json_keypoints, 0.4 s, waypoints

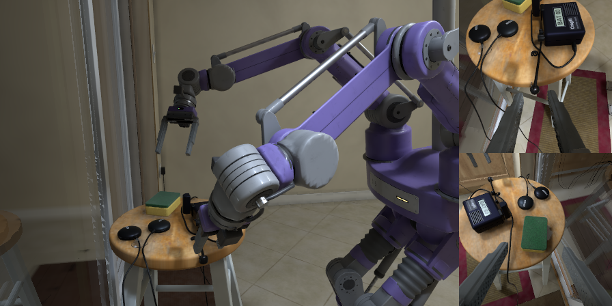R 660 -66 884, 24 60 -76, 93 -37 0, 80. L 592 302 786, 16 -63 -76, -97 -25 0, 35. Camera 638 872 1110, -14 -96 -25, -99 15 0
{"right": {"points": [631.0, -137.8, 976.2, 613.4, -47.6, 884.4, 706.0, -84.3, 884.6]}, "left": {"points": [572.6, 377.8, 877.5, 565.2, 295.3, 786.4, 618.5, 309.0, 786.3]}}

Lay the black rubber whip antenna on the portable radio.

{"right": {"points": [631.2, -137.7, 976.1, 613.6, -47.5, 884.2, 706.2, -84.2, 884.4]}, "left": {"points": [579.2, 360.2, 851.0, 571.8, 277.6, 760.0, 625.1, 291.3, 759.8]}}
